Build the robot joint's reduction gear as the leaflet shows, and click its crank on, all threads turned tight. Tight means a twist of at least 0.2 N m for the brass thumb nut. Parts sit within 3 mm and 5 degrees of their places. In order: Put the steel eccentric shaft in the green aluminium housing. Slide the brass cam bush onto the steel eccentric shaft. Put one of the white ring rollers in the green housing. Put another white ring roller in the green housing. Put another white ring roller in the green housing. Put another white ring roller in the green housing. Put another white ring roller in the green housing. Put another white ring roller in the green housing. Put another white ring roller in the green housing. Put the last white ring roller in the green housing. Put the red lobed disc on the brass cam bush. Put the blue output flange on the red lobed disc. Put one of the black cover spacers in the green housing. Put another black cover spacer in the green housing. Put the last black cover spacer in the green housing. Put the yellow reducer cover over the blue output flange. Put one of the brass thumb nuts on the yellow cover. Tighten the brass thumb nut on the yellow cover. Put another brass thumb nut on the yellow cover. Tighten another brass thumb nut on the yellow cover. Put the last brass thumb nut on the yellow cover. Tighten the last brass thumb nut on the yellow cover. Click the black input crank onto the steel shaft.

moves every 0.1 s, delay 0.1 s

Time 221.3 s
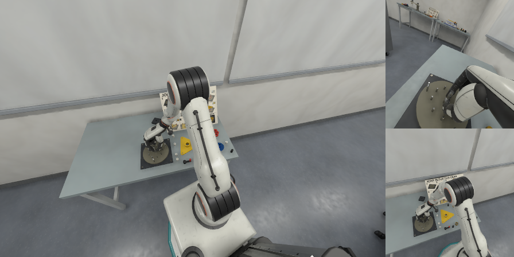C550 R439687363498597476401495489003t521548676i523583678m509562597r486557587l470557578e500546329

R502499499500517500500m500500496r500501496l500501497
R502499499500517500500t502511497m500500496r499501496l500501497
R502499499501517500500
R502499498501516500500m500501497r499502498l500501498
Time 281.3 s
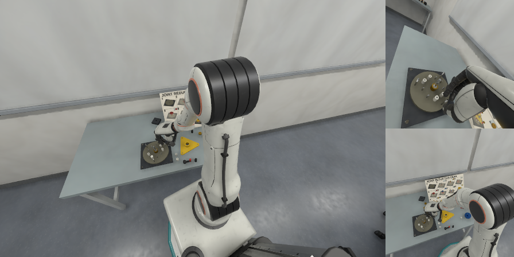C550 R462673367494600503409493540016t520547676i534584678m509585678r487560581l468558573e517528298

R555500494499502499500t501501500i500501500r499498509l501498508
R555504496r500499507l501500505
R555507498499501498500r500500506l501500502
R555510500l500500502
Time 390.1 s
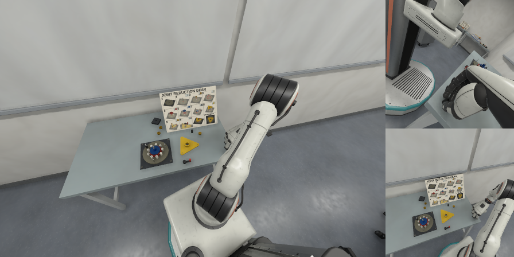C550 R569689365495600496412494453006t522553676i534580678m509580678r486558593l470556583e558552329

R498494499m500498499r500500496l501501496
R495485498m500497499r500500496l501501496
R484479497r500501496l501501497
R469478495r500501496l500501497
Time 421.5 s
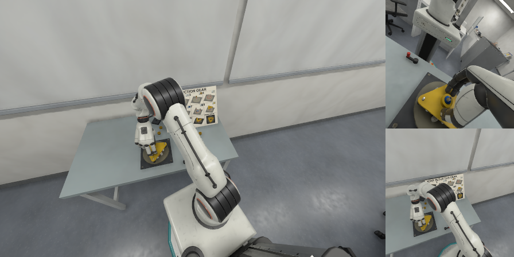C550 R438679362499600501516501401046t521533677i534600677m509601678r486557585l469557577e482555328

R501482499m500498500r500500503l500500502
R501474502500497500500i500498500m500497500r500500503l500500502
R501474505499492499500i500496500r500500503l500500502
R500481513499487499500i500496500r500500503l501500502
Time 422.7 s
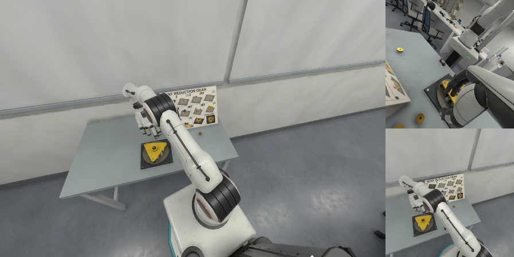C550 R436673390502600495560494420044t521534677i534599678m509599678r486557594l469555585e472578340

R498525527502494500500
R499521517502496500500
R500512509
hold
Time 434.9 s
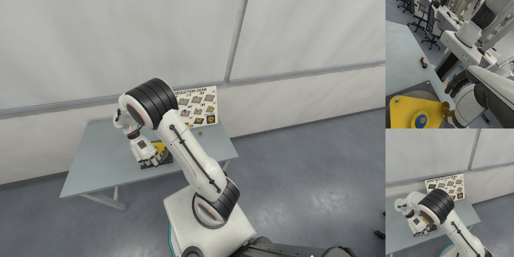C550 R444678341501600499569498428045t513530677i534596678m508596678r486557593l469556585e478547313

R520499486t509506500
R510499478t505509499
R498499477t500511498
R486499483t495509498
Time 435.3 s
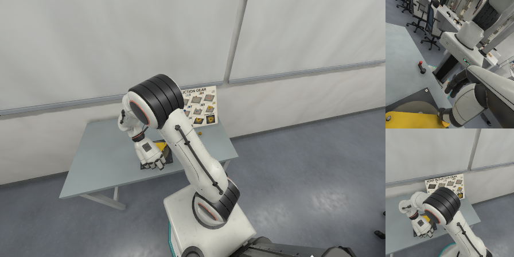C550 R450678336501600499569499427042t529533677i534596678m508596678r486557593l469556585e482543311

R478500490t492504499
R477500502t495500500
R481500512t496496501
R495500518t499496501
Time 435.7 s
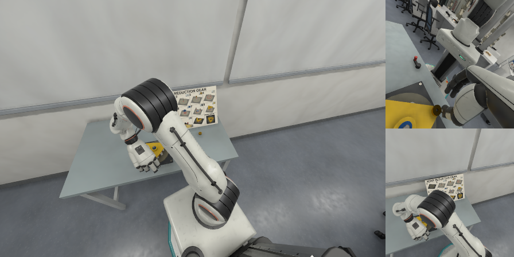C550 R441678335501600499569498427034t521541676i534596678m508596678r486557593l469556585e477546311

R510500520t500496501
R520499519t503496501
R521499516t508499501
R501500512t511506500
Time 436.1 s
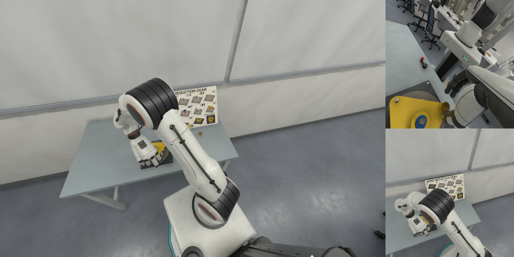C550 R446678342501600498569498428045t518530677i534596678m508596678r486557593l469556585e479547314

R477499507t506508499
R477499503t501503499
Rt498501500
hold
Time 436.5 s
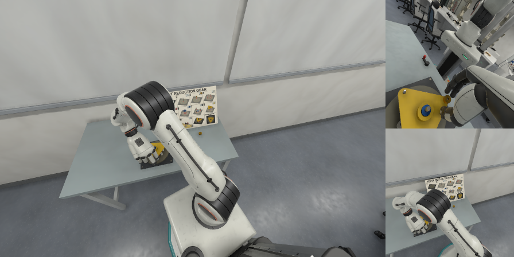C550 R439679344502600498569498427038t523537676i534596678m508596678r486557593l469556585e475551316

hold
hold
hold
R502499482
R505499468
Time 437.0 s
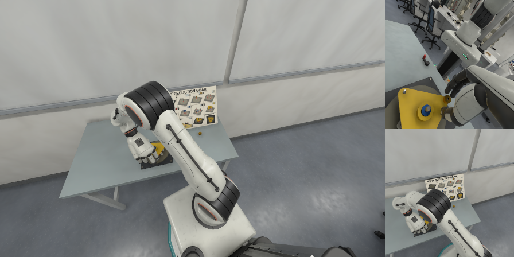C550 R439679344501600499569498427038t522537677i534596678m508596678r486557593l469556585e476549314

R510499483
R515499508
R521499519
R521499517
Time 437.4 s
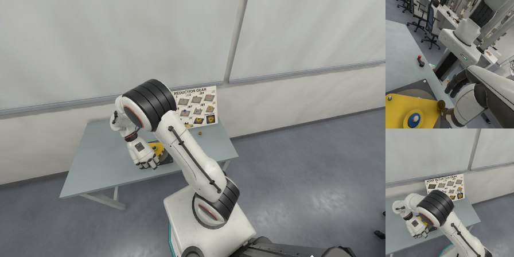C550 R442678339501600499569499427041t516534677i534596678m508596678r486557593l469556585e478547312

R501500511t508508499
R477500503t505509498
R478500486
R496500472t499500500
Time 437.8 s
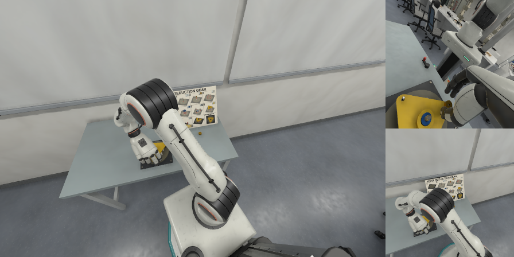C550 R439679343501600498569498427036t524538676i534596678m508596678r486557593l469556585e476549314

R510499485t498498501
R516498508t498500500
R521499518t501502500
R521499516t506504500
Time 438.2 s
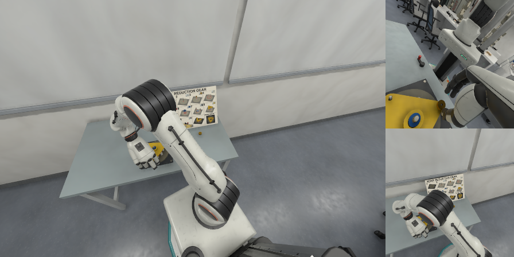C550 R442678339501600499569499428041t516533677i534596678m508596678r486557593l469556585e478547313

R501500511t508509499
R478500504t505510499
R479500486
R496500472t499500500
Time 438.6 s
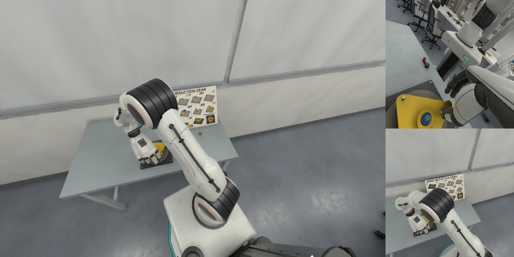C550 R441678343501600498569498427037t523538676i534596678m508596678r486557593l469556585e476549315

R510499485t498498500
R516498508t498499500
R521499518
R522499517t507503500
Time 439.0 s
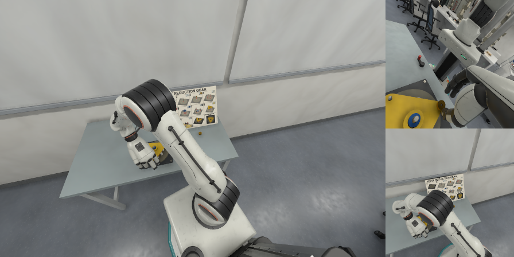C550 R442678339501600499569499428041t515534677i534596678m508596678r486557593l469556585e478547313

R508500512t509508499
R489500506t508510499
R482500501t502504499
R489500497t499500500
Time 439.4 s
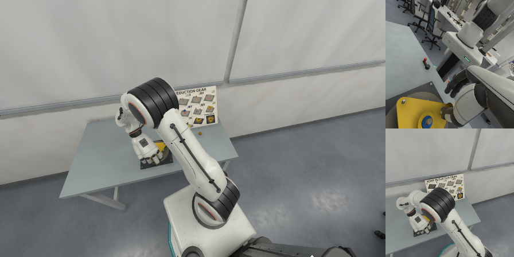C550 R442678344501600499569498427037t524538676i534596678m508596678r486557593l469556585e476549315

R496500497
hold
Rt499499500
hold
hold
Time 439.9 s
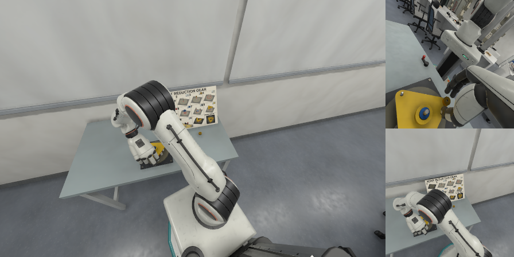C550 R440679343501600499569498427038t522537676i534596678m508596678r486557593l469556585e476549315

hold
Rt500504500i500496500m501495500
hold
Ri500496500m500495500
Rt499503500i500496500m500495500
Ri500496500m500495500
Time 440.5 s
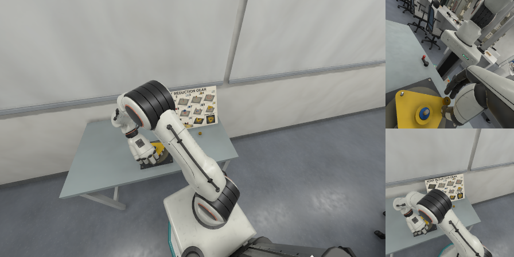C550 R440679343501600499569498427029t522541676i534592678m509590678r486557593l469556585e476549315

Rt500503500i500496500m500495500
Rt500503500i500496500m500495500
Rt500503500i500496500m500495500
Rt500498500i500495500m500495500
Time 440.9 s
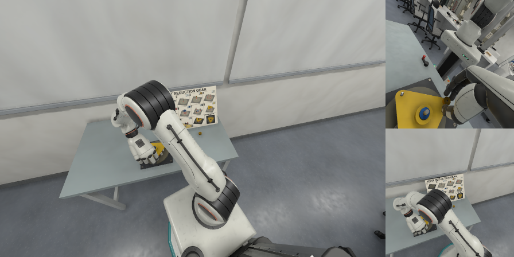C550 R440679343501600499569498427020t521544676i534586678m509584678r486557593l469556585e476549315

Rt500498500i500495500m500500499
Rt501506499i499498499m500497498l501500499
Rt502519495i498494497m499492496r500500497l501500497
Rt503528491i497489495m499487494r500500496l501501496
Rt502521494i498490497m499489496r500500496l501501496
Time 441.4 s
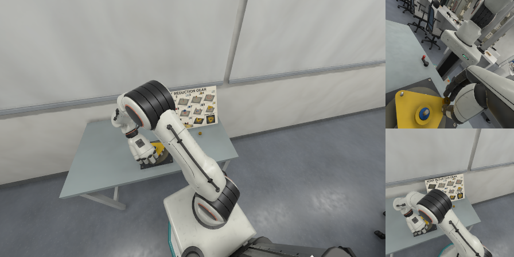C550 R440679343501600499569498427017t521545676i534584678m509582678r486557593l470556584e476549315

R501499499500512500500t502521493i498489496m499489495r500500496l501501496
R502499499501534500500t503524492i498488496m499488495r500500496l501501497
R502499499501549500500t503523493i498489496r500501496l500501497
R502499500500554501500t503521493m500489495r500501496l500500497
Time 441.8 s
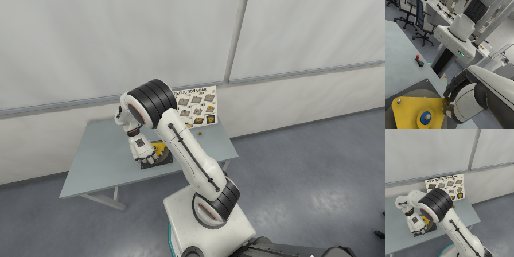C550 R440679343501600500542499409015t520546676i533583677m508581677r486558586l470557578e481548318

R502499500499554501500t505525492i498489496m500488494r499501496l500501497
R502499499500555501500t506528491i498488496m499486494r499501496l500501497
R502499499500542501500t509529490m499484492l500501497
R503499499500521501500m499486493r500502498l500501498
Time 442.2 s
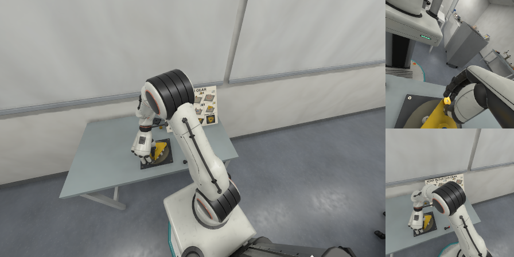C550 R440679343502600500464500407013t514547675i534581677m508581677r486559581l469559574e492542318

Rt513528490m499485493
hold
R501499499t515528491r499501499
R501499499500505500500
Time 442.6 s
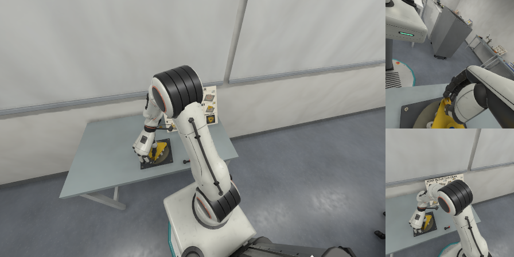C550 R440679343501600499455500411012t514548675i534581677m508581678r486560580l469559573e493541317

R501499498500525500500
R501499498500545500500
R501499499500554501500t515529490i497488495
R501499499501551501500
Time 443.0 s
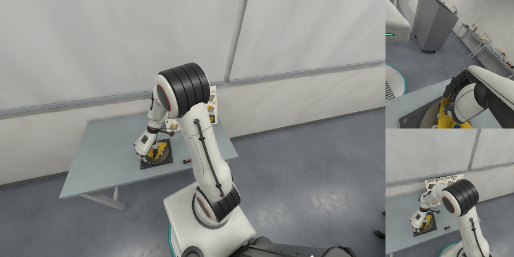C550 R439679343501600499421500438013t517547676i534580677m508581678r485561580l469559573e501535311

R502499499501531500500
R501499499501511500500i497491497m500484492
hold
Rt515529490i497490496m499482491
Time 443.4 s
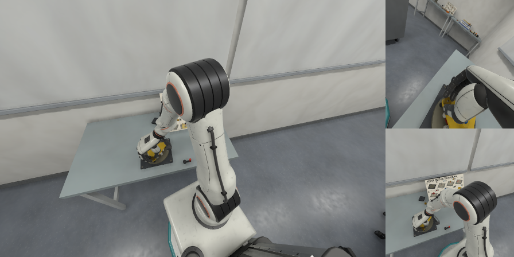C550 R440679343501600499404501471013t517547676i534580677m508583678r485561580l469559573e505532306

Rt511521494i497493497m499487494
Rt503506498i499498499m500496498
Rt500499500i500501500m501500500
Rt500499500i500501500m500501500
Rt501499500i500501500m500502500
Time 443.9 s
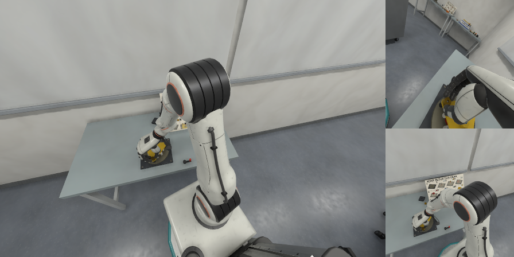C550 R440679343501600499404501471018t516544676i534583677m509584678r485561580l469559573e505532305

Rt501498500i500502500m500502500
Rt502495500i500507500m500508500r500499502l500499502
Rt504491500i500512500m500510499r500499505l501497504
R501499500t504495501i500509501r500499504l501497508
Rt503499501m500503500r500498509l501499505
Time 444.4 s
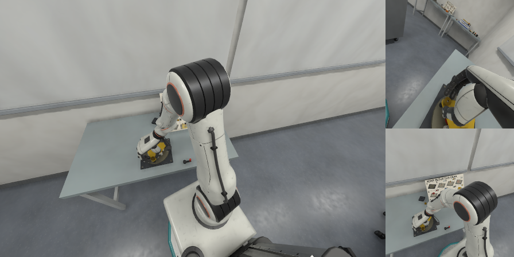C550 R440679343501600499404501471035t519537676i534592677m509594678r485559583l469557576e505532305

R501497500i499501500l501500503
R503486502500497500500i499500500r500499507l501500502
R508477506500494501500r500500503l500500502
R521476516500489501500r500500502l500500502
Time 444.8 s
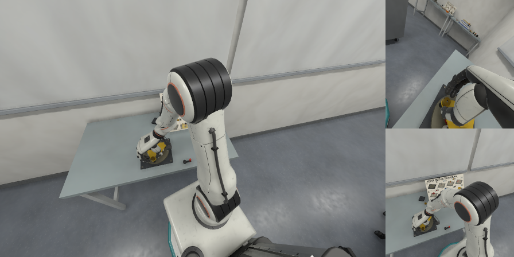C550 R440675344501600499405500469036t521538677i534595678m509595678r486557592l469556581e507531303

R534481526499485500500r500500501l500500502
R541488533499484500500
R543495534499485500500l501499502
R544498535499485499500
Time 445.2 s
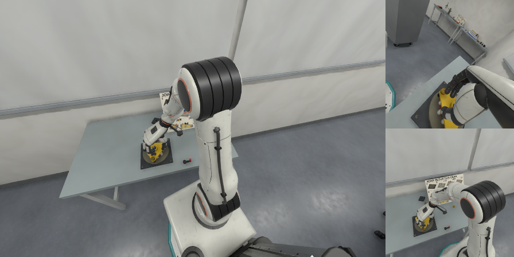C550 R452668353498600499412498452036t521538677i533595678m509595678r486557593l469556583e510532307

R544500535499486499500
R544502535500487499500
R544504534500487499500
R544505534500487498500
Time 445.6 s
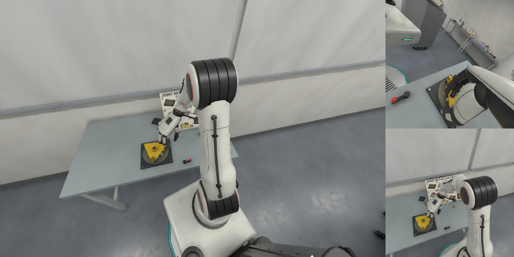C550 R472668370497600498426496433036t521538677i533595678m509595678r486557594l470555584e514539322

R543506535500487498500
R543507534500487499500
R543509533500487499500
R543511533500487499500
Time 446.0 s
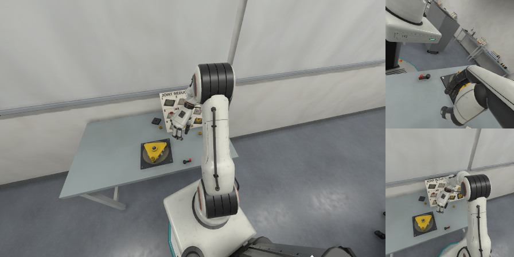C550 R488670383497600496438495421036t521538677i533595678m509595678r486557594l470555585e516545332

R542513533500486499500
R540516532501486499500
R537519529501485499500
R529522522501486498500
